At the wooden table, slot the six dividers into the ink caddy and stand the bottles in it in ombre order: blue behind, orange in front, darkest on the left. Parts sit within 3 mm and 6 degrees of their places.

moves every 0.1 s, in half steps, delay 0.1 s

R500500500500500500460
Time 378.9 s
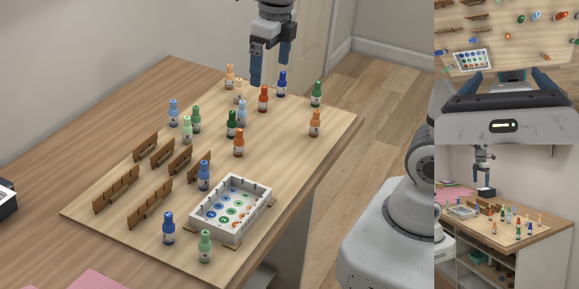C535 R538658540500600501556500583110e619579499

R492504495500496500460
R483512488500488500460
R470520481500478500460
R458526475500470500460
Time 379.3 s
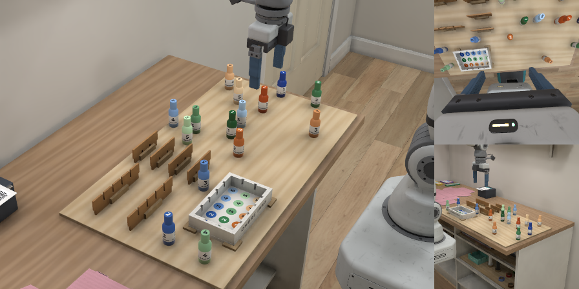C535 R534660537500600501548500588089e616579500

R451532471500464500460
R449534468500462500460
R449534466500462500460
R449534466500462502464
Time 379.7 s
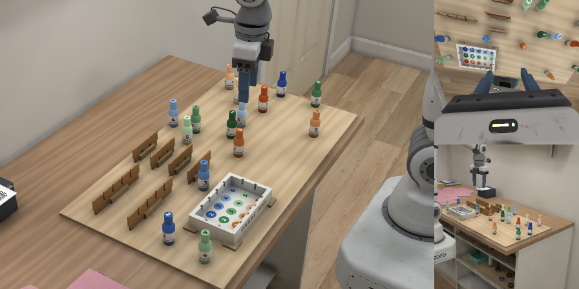C535 R523668531500600501522499597053e607580502

R449536466498462502500
R449534468498462500500
R447534468500462500500
R447534466500464502500
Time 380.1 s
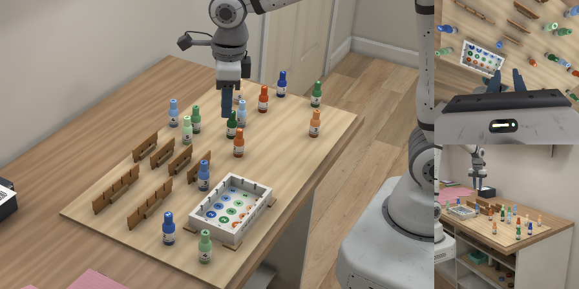C535 R512675524500600501494499600026e595582504

R449534466500464502500
R449534468500462500500
R449534468500462500500
R447534468498462502500
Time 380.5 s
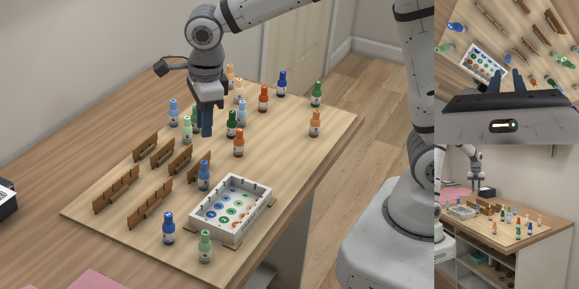C535 R500683517500600501466499594026e584586503

R449534466498462502500
R449536466500462500500
R449536466500462500500
R447534468500462500500
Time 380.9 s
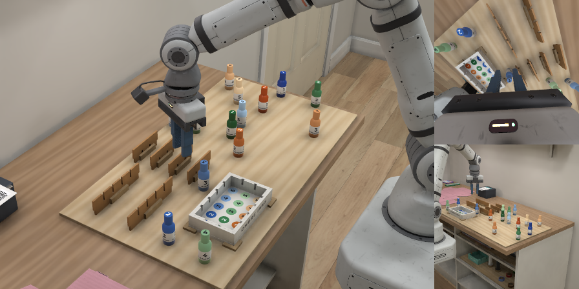C535 R489690509500600500441500580026e572591502

R449534468500462502500
R451536469500464502500
R459540473500464500500
R470544481500466500500
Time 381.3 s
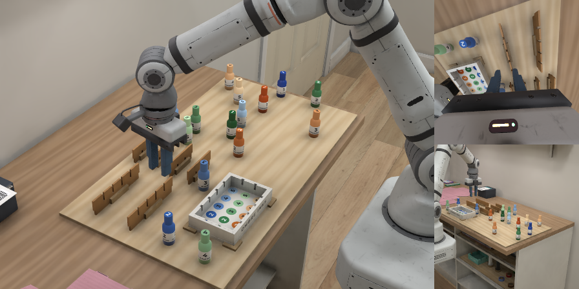C535 R479698503500600501421500561026e561598500

R481542488498476502500
R491538493
R496526498
hold
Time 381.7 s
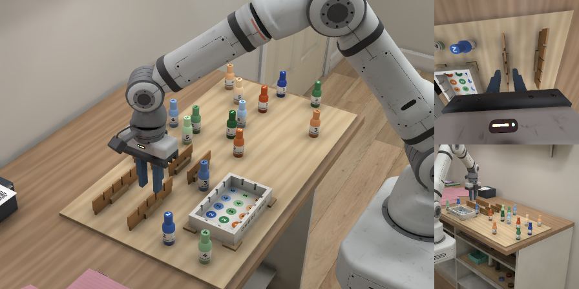C535 R476707501500600500415500552026e556602499

hold
hold
hold
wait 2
R500516498
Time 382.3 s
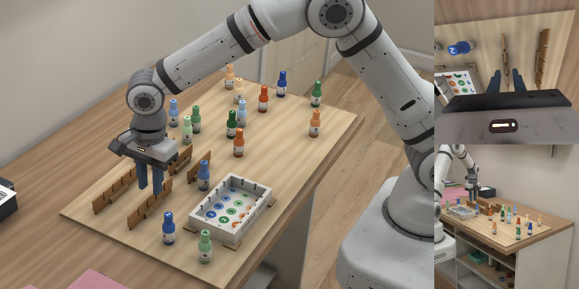C535 R476707501500600500415500552026e557602499

R500532496
R500536496
R500528498
R502516500
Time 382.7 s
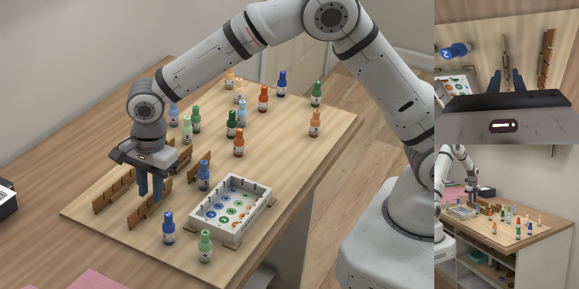C535 R476713500500600500415500552026e554604499

hold
hold
R500498500500500500474
hold
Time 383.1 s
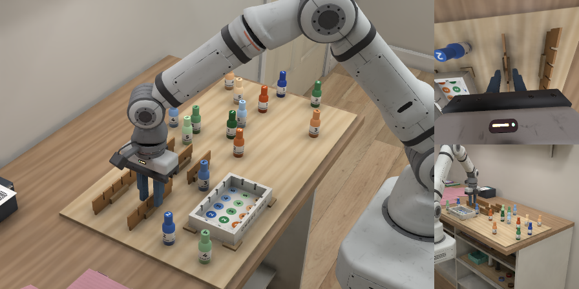C535 R476714500500600500415500552026e554604499

hold
R500500500
hold
hold
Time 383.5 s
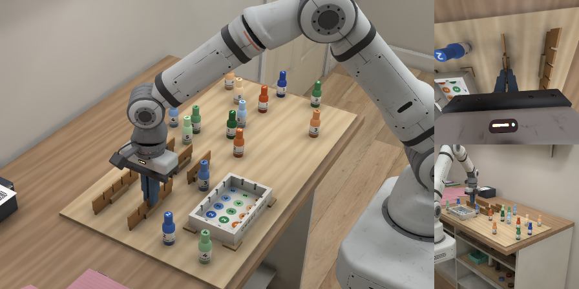C535 R476714500500600500415500552003e554604499

hold
hold
R500480500
R502458500
R506434499
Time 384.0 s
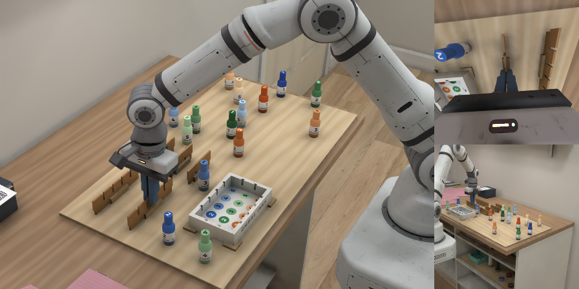C535 R476711500500600500415500552003e555603499

R516420498
R537418496
R561428495
R581450493
